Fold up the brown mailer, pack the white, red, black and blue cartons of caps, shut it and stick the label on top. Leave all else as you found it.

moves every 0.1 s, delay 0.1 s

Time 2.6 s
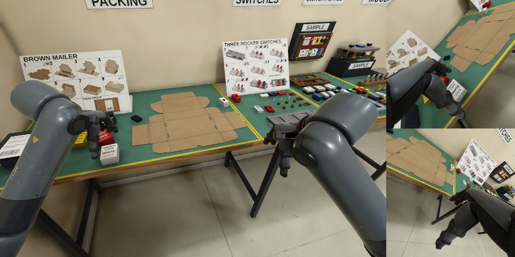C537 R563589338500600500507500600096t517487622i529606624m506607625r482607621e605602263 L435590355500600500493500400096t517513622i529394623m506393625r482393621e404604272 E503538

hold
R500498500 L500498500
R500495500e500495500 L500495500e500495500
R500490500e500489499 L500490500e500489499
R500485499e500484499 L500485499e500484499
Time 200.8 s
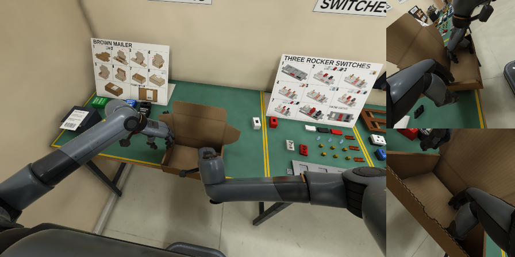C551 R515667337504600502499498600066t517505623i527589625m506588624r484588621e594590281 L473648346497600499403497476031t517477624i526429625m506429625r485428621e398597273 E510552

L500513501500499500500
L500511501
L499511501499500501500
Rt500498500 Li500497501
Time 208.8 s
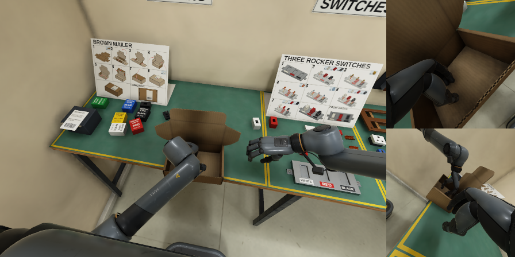C551 R564646332478597512405476518032t517522623i526571625m506571625r485572621e625553261 L501667338491599488464485408030t517477624i525433624m506429624r485428621e438622254 E510552

Li501491503
R500500504500500501500 Li501490502
R503500522500498504500 L497514497
R505500543501496508500 L497514499i501489502
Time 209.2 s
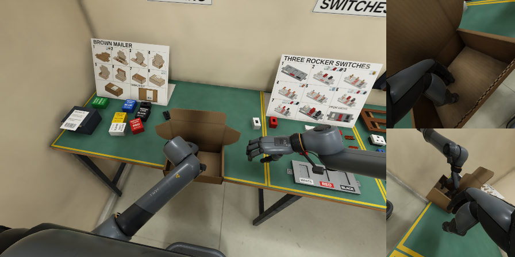C551 R564646333476596512405474518032t517522623i526571625m506571625r485572621e625553262 L501667338492599488464486408030t517477624i525432624m506429625r485428621e438622255 E510552

R501499552501495511500 L497514501i501489502
R496500549501495512500 L497514502i501488502
R484500536501497510500 Li501486502
R473502519501499507500 Li501483503m500497501
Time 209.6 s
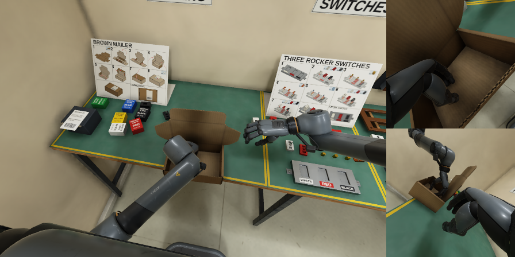C551 R561645354459590511410458510032t517522623i526571625m506571625r485572621e613566277 L501667339491599487463485408027t517477624i525435623m506432624r485428621e438622255 E510552

R471502501501500505500 Li502482503m500496501
R476503487e506498494 Li502480503m500495501
R482503479500503501500 Li502479503
R487503477500506501500 Li502478503m500495502
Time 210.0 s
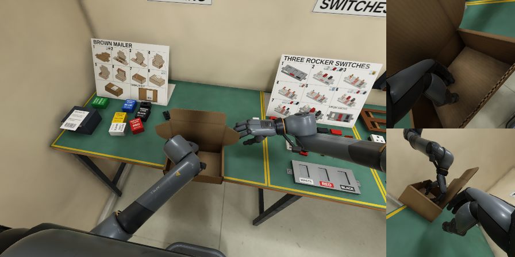C551 R551645351455588512412453510032t517522623i526571625m506571625r485572621e613568278 L502667339492599487463485408028t517477624i525435623m506431624r485428621e438622256 E510552

R488503478500510501500 Li502477503m500495502
R486502482500514501500 Li502476503
R485501486500516501500 Li502475503m500495502
R484501490500517501500 Li502474503m500495502
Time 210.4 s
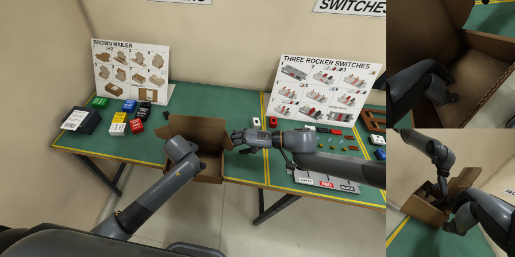C551 R546646343456588520416452524031t517522623i526570624m506571625r485572621e620567267 L501667339491599487463485408029t517477624i525434624m506430624r485428621e438622256 E510552

R484502494500518501500 Li502474502
R485503497500519501500i500502501 Li503473501m500495501
R485502499500519501500 Lt500501500i503472501
R486502501500517501500i500502500 Li503471501m500496501
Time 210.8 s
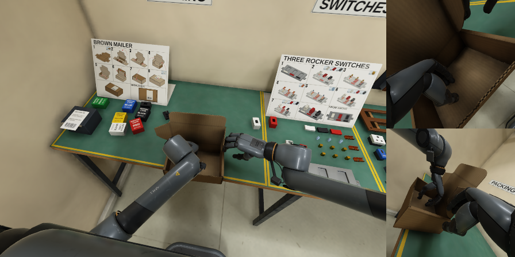C551 R540646340462587532426451546032t517522623i526570625m506571625r485572621e623575254 L501667339491599487463485408030t517477624i525433624m506428625r485428621e438622256 E510552

R492502503500512500500i500502500 Li503470501
Rm500501500 Li503470500
Li503469500
Lm500498501
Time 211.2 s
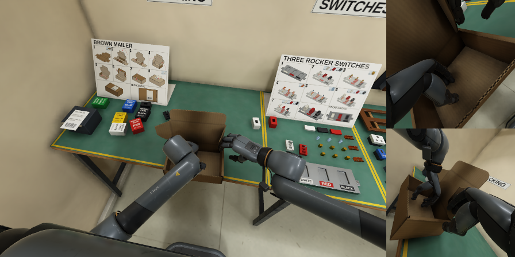C551 R537646340466587537433450556032t517522624i526571625m506570625r485572621e620587243 L501667339492599487463485408032t517478624i526431624m506427625r485428621e438622256 E510552

R502503504499499500500m500501500 Li503470500
R519502502498497499500 L496512498
R538502499496495497500 L496508495m500501499
R539501491494498495500 L495500496i502478499m500503499
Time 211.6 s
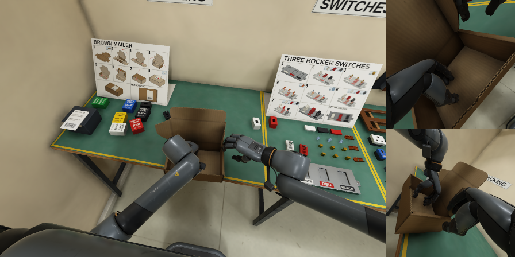C551 R543646339466587535431452554033t517522624i526572625m506571625r485572621e622584244 L501666339492599487463485408037t517478624i526423625m506426626r485428621e438622256 E510552

R527500481493503494500i500500499 L495490498i502482499
R504501470492508493500i500499500 L490474498i501493499
R485499464492512492500i500499500 L485458496i498516501
R470497469492514492500 L480457495501502499500i498523501
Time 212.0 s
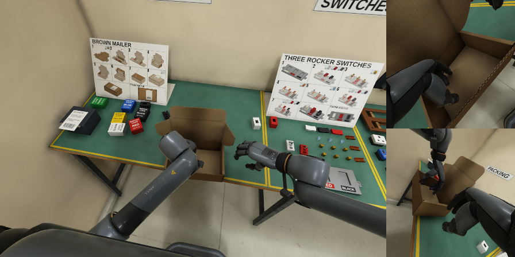C552 R549646325478594526433467566033t517522624i526572625m506571625r485572621e627574234 L496656336490598485464482408043t517478624i528408625m506428625r485428621e436622253 E510552

R464497481491514493500 L477464497502505498500i498520500
R465498495490514493500 L475478500503509497500i499511499
R469499505489515494500 L473491502505513495500
R473499508489515494500 L472497502507516494500
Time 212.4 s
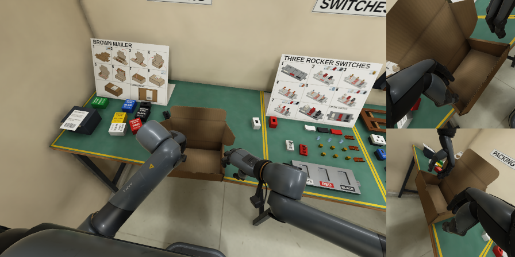C551 R536645321491598517445481581032t517522624i526571625m506571625r485572621e622585234 L488645336493599490454488412033t517478624i526428625m506428625r485428621e430621252 E510552

R475498508489515494500 L472499501507517494500
R475498508490515495500 L472500501507516494500
R476499509490515495500 L471500501507516494500
R477499510489515494500 L471500502508517493500
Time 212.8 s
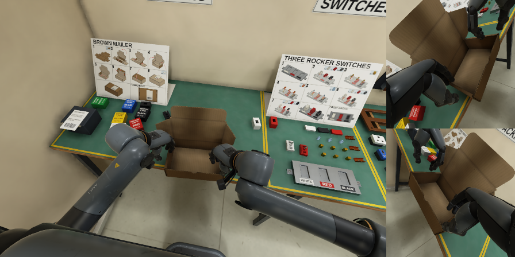C551 R525645325500600500467500594032t517522624i526571625m506571625r485572621e608600251 L475645337502600503431504428033t517478624i526429625m506428625r485428621e413614243 E510552

R476499511489515494500 L472501502507517493500
R477505511491513495500 L472501502506517494500
R480514512493511496500 L473501504506517494500
R484527514495507498500e475506517 L476500507505517495500
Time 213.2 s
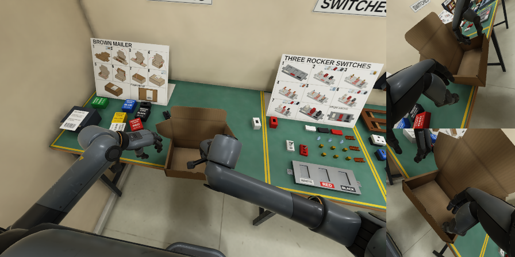C552 R516646328505599486485514598032t517522624i526571625m506571625r485572621e596604261 L464645338512599511417516446033t517478624i526429625m506428625r485428621e403607240 E510552

R487538516498503499500e480505511 L480500509503518496500
R491541514e484505505 L482500512501519497500
R494537511 L483500514500520498500
R497530506 L483500515501519498500
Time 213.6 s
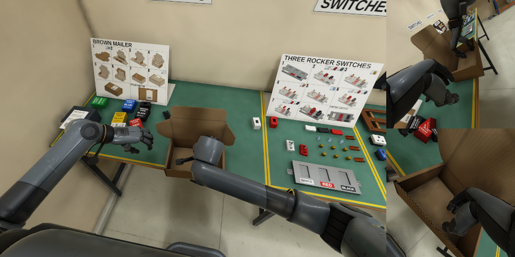C552 R511661334507598482490518598032t517522624i526571625m506571625r485572621e586607266 L455645343520597510407523471033t517478624i526429625m506428625r485428621e396600247 E510552

R500523501 L484500516501519497500
R501513499 L488500523501518496500
L494500533500516494500
Ri500504501 L501501544499514492500
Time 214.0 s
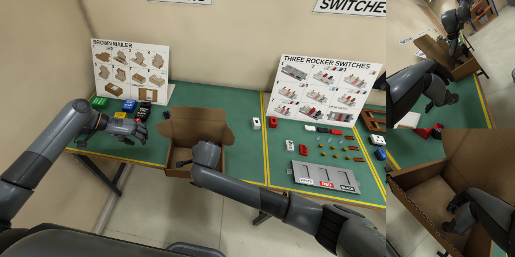C551 R510667337506599485490516598030t517522624i525568624m506571624r485572621e583608267 L450645352528596506404528498033t517478624i526429625m506428625r485428621e396599264 E510552

R501511496497500499500i500505501 L508502550500512490500
L520502545500509488500
Ri501507502 L528502534499506488500
R502510495i501508503m500502501 L520502519499503493500
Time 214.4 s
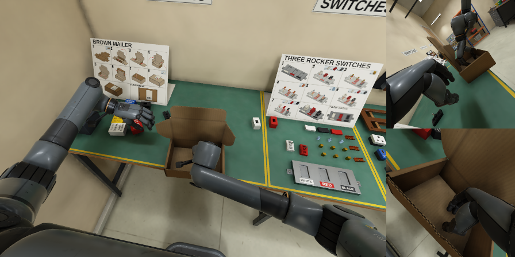C551 R510667337505599485490516598029t517522624i525567623m506570624r485572621e583608266 L456645370544590499411544513033t517478624i526429625m506428625r485428621e410597289 E510552

Ri501509503m500502501 L507501507
Rm500502501 L499501502500500500500
Ri501510502m500502501 L498501501
Ri501510502
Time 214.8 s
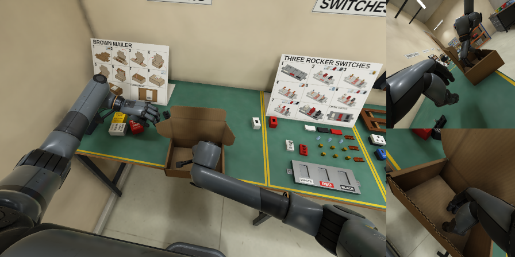C551 R510667337505599485490515598031t517522624i525568624m506571625r485572621e583608267 L460645373548588498413547515033t517478624i526429625m506428625r485428621e416596297 E510552

Ri501511502
hold
Ri501512502 L499500501
L499500500
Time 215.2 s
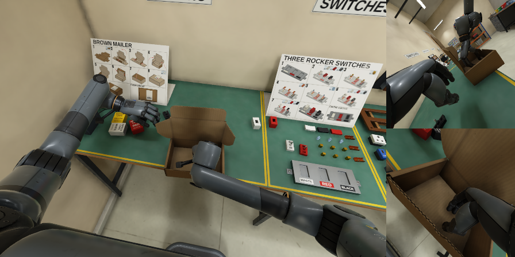C551 R510667337505599485490515598031t517522624i525568624m506571625r485572621e583608266 L460645373547588498413547515033t517478624i526429625m506428625r485428621e416596297 E510552

Ri501513502
Ri501514502
hold
Ri501514502
Ri501515502 L505501498500499500500
L516502489499498500500
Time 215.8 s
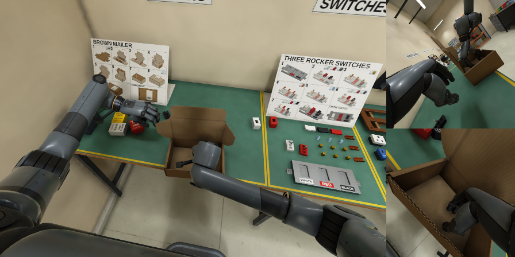C551 R510667337505599485490515598031t517522624i525569624m506572625r485572621e583608266 L460645373547588498413547515033t517478624i526429625m506428625r485428621e416596296 E510552

Ri501516502 L521502481499497500500
L516502478499497500500
Ri502517502 L509502477500496500500
L505503478500493499500
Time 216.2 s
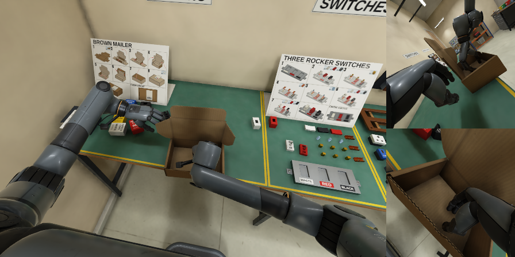C551 R510666337505599485490515598032t517522624i526569624m506572625r485572621e583608267 L466645365547588499412547511033t517478624i526429625m506428625r485428621e412602287 E510552

Ri502517502 L505503479500489499500
Ri502518502m500499500 L507503482499487499500i500499500
L509502485499485499500i500498500
L511502488500484499500i500497500
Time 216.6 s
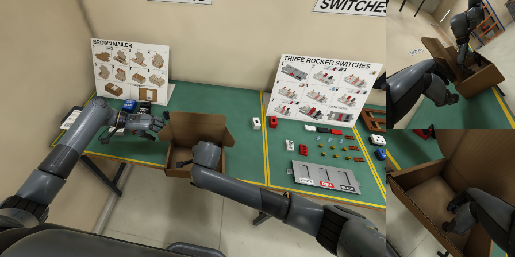C551 R510666337505599485490515598032t517522624i526569624m506572625r485572621e584608266 L469645356547588506412547498032t517478624i526431625m506428625r485428621e407606271 E510552

Ri502519502 L511501491500484499500
Ri502519501 L512501494500484499500i500496500
Ri502519501 L513502496500483499500
Ri502519501 L513503497500483499500i500496501
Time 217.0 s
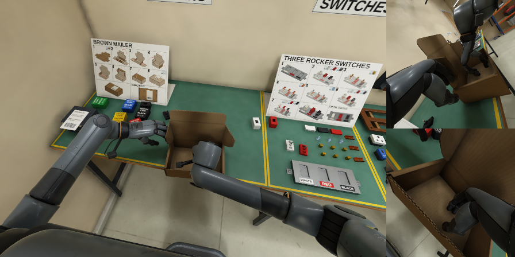C551 R510666337505599485490515598031t517522624i526570625m506571625r485572621e584608267 L473645352545587517416548476032t517478624i526431624m506428625r485428621e406609257 E510552

Ri502519502 L511502499500487499500i500496501
L506502501500493500500
Ri502520502 Li500498500
Ri502520501
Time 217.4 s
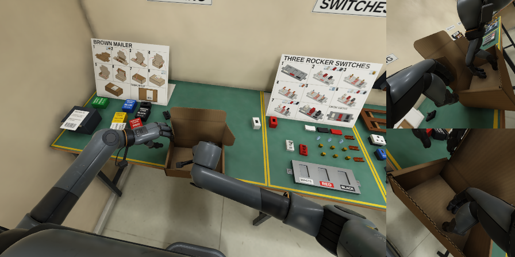C551 R510666337505599485490515598032t517522624i526570625m506571625r485572621e584608267 L477645351542587526422550461032t517478624i526428625m506430624r485428621e408611248 E510552

Lm500498500
R500509501497500499500 L492503503499502501500i500499500
R499502505497501499500 L471503504499506502500
R496498511498503499500 L456502505499507503500
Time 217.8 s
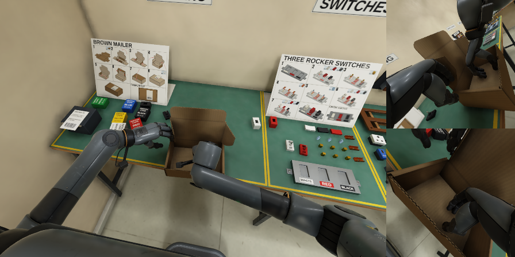C551 R510666337505599485490516598032t517522624i526570625m506571625r485572621e583608267 L476645351542587525422549461033t517478624i526428625m506429624r485428621e407611248 E510552

R491497514498508499500 L452500505499506502500i500501500
R488498515499511499500i501506500 L460498505499504500500
R491498516499511499500i500499500 L474496506500502499500m500501500
R497499519500509500500i499494500 L486496507500501499500i500501500
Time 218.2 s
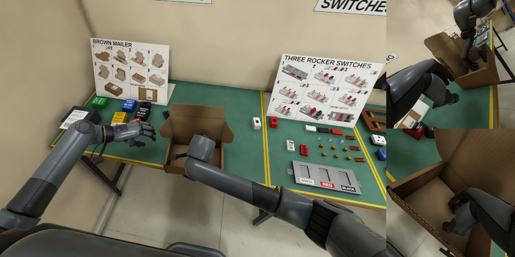C552 R507665341504598482500518598041t517522624i527588626m506571625r485572621e578608269 L458645351542588521418547467033t517478624i526428625m506428624r485428621e402606249 E510552

R503499525500506500500i499487500 L493495510500501498500
R507501529500504500500i499487499e492491515 L496495512499500498500
R509500531500504500500i499490499e492489516 L497495512499500498500
R509500530501504500500e490490514 L497494512500500497500
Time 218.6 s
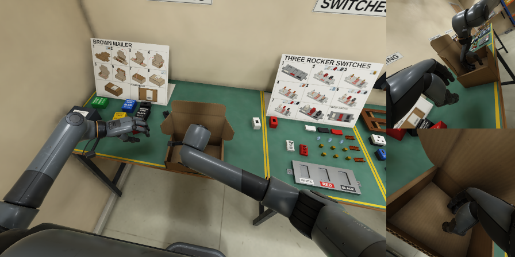C551 R507665351502598481510518598035t517522624i526576626m506571625r485572621e571606275 L453643356545587520419549468032t517478624i526429625m506429624r485428621e401605254 E510552

R508500528501504500500e489491513 L497494511500500497500
R510500522i500499500 L499494509500500497500
R511499511500499500500 L505494508500499498500
R516499499500495500500 L512495505500498498500
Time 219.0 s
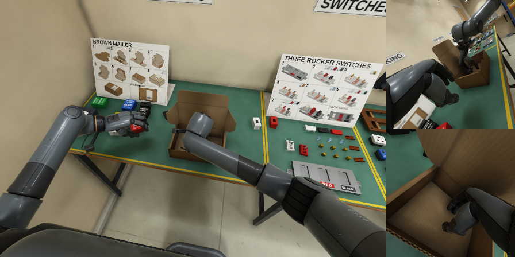C552 R512665363502598481515518597032t517522624i526571625m506571625r485572621e568602280 L453640361549585520421553468032t517478624i526429625m506429624r485428621e403606259 E510552

R522499489501489500500 L521494501501497497500
R525501486501487500500 L527494499502497497500
R523504488500488501500 L530494498502496497500
R516509492500491501500 L531495497501496497500
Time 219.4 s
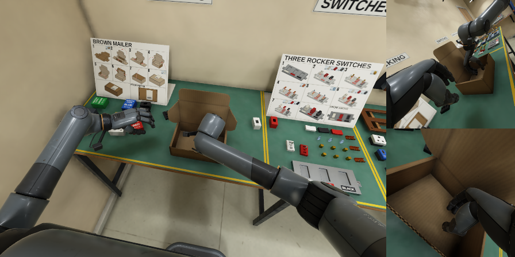C552 R519664360504598482503518598032t517522624i526571625m506571625r485572621e577603276 L460638362551583523424556466032t517478624i526429625m506429624r485428621e405607258 E510552

R508513495500495500500 L530495497501496497500
R503514497 L524495498502496497500
L512498499
R503513495 L504500501
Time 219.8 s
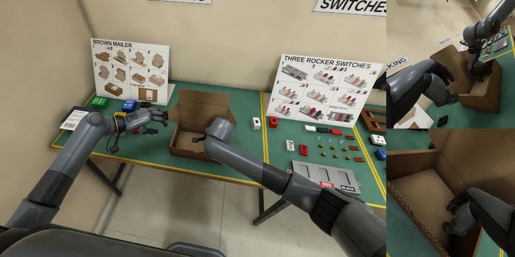C551 R524666359505599485493515599031t517522624i526569624m506571625r485572621e582603274 L473635361553580527429560463032t517478624i526429625m506429624r485428621e408610255 E510552

Ri500502501
Ri500502501 L500501502
Ri500503501m500501500
hold
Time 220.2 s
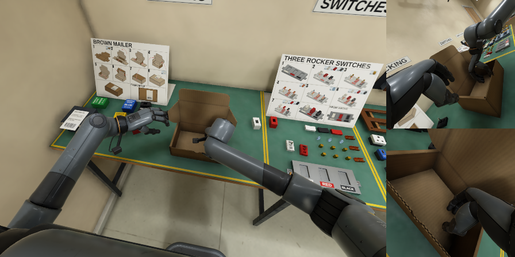C551 R524666359504599486493515599031t517522624i526569624m506570625r485572621e583603274 L474635361553580528430560463032t517478624i526429625m506429624r485428621e409611255 E510552

L501501501
Ri500503502 L501501501
Ri500504502
hold
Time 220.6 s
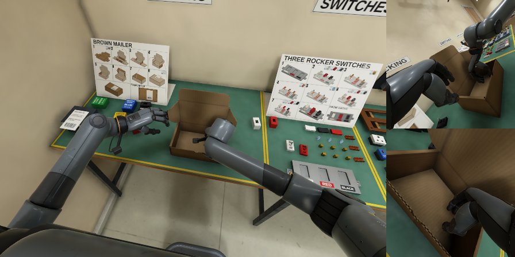C551 R524666359504599486493515599031t517522624i526570624m506571625r485572621e583604274 L474635361553580528430560463032t517478624i526429625m506429624r485428621e409611255 E510552

hold
Lt503498500i500497500m500499500
Ri500505501 Lt526486498i502481500m500489503r500497501
Lt547467487i504459494m500464503r499483502
Lt548449471i506442479m500435489r496452494
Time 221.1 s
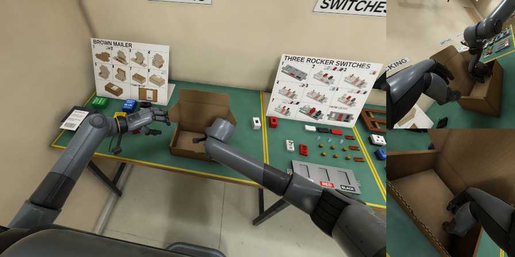C551 R524666359504599486493514599032t517522624i526570625m506571625r485572621e583604274 L474635361553580528430560463035t533471624i527417625m506422627r485426621e409611255 E510552

Ri500506501 Lt523440458i505454477m500436477r494440482
Lt494449462i503471479m500458476r495449475
Lm500482485r497473480
Lt488487492i501494494m500493493r499491491
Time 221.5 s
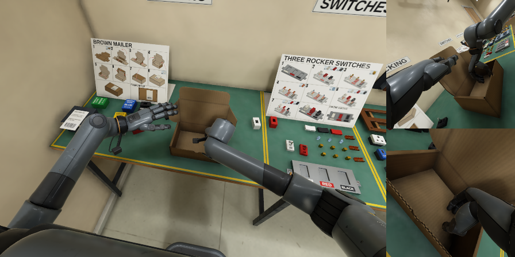C551 R524666359504599486493515599032t517522624i526570624m506571625r485572621e583604274 L474635361553580528430560463031t567404578i533361601m506352606r479361603e409611255 E510552

Lt494496498r500497497
L505494507
Ri501506502 L516480520t499499499
L525469530t499499500
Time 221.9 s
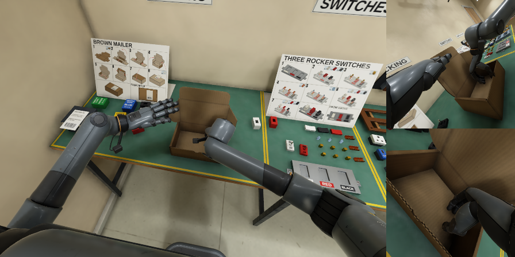C551 R524666359504599486493514599032t517522624i526571624m506571625r485572621e583604274 L477631364553580528430560463028t559397574i533358597m506347602r478356597e409610260 E510552

L529467533
L531471531500499500500
L536478527t497499500
Ri501507502 L539489521
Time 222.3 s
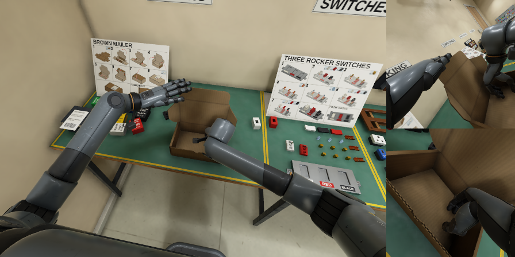C551 R524666359504599486493514599032t517522624i526570625m506571625r485572621e583604274 L490618376553580528430560462028t559397574i533358597m506347602r478356597e414609275 E510552

L540500514
L534510504t501500500
L523515493
Ri501508501 L511517486t501500500
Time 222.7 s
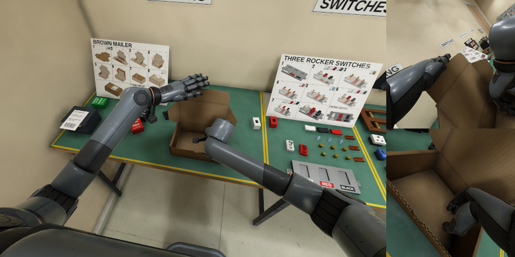C551 R523666359504599486493514599032t517522624i526570625m506571625r485572621e583604274 L503620378553580528430560462028t558397574i533358597m506347602r478356597e420610280 E510552

L502518483t501500500
L498520481i500501500r500499499
L498526481500500501500t499500500i500501501r500499499
L497531482501501501500i500502503
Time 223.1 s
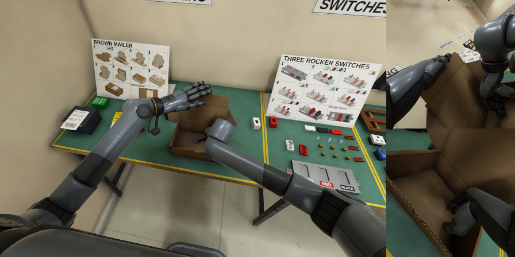C551 R524666360504599486493514599033t517522624i526573625m506571625r485572621e583604275 L504623371554578531431563464029t559397574i534355594m506347601r478353593e420613274 E510552

L497536481502501500500i500502502
Ri500504501 L498538484503501500500i499504505r501504506
Ri500504501 L499529491505501499500r500504505
L500523497506501499500i500503504r500503503
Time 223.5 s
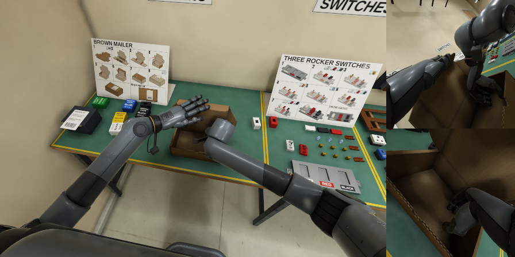C551 R524666359504599486493514599032t517522624i526571624m506571625r485572621e583604274 L503633362555574538432566469029t558397574i533356595m506347601r478354595e417615262 E510552

L502521505508500499500r500502502
L503520513509500499500r500502501
L503519519509501499500r500502501
L504516520508501499500
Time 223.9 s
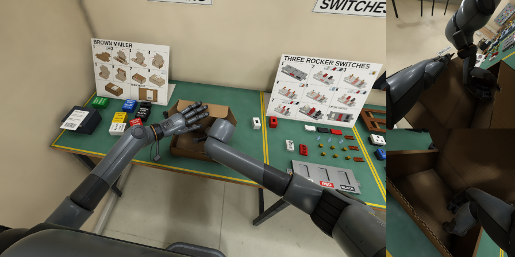C551 R524666359504599486493514599032t517522624i526571625m506571625r485572621e583604274 L504640365557567547434572479029t558397574i533356595m506347601r478357598e420616260 E510552

L503511517506500500500
L501502509501500501500r500500501
L498489497494500502500r500500501
L495476487489500503500i500503503r500501501
